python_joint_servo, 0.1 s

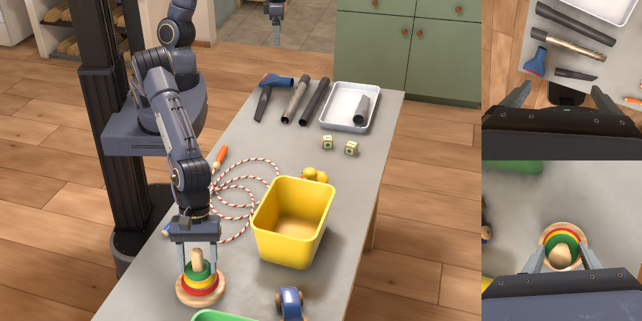R joints 63 36 -4 60 -17 47 -150, 282 -796 832, 2 -35 -94, -100 -4 -1, 61. L joints -25 20 1 90 -19 79 30, 433 107 1009, 0 0 -100, 0 -100 0, 110. Torso joints 428. Base. Camera 509 -1664 1778, -10 80 -59, 99 9 -5
right.servo_j([1.100, 0.636, -0.064, 1.051, -0.301, 0.814, -2.616])
right.gripper.move(0.061)
left.servo_j([-0.432, 0.357, 0.009, 1.575, -0.324, 1.375, 0.531])
left.gripper.move(0.110)
torso.move(0.428)
base.move(0.000, 0.000, 0.000)

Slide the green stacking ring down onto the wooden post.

right.servo_j([1.098, 0.636, -0.064, 1.051, -0.302, 0.814, -2.615])
right.gripper.move(0.082)
